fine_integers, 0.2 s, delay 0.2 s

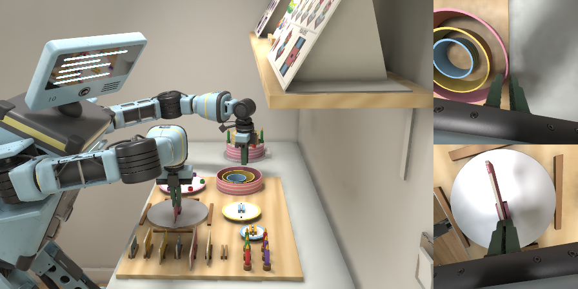R 424 10 66, 2 0 -100, 100 0 2, 3. L 646 334 85, 0 0 -100, 26 97 0, 14. Base. Camera 628 -1207 676, -5 95 -32, 100 5 -2
42448,1010,6618,22127,22146,165,311,64614,33438,8519,4052,31125,60,1385,0,0,0

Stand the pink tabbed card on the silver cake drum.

42443,1011,6617,22220,22056,165,1608,64620,33436,8509,4054,31126,60,1385,8,-11,-5
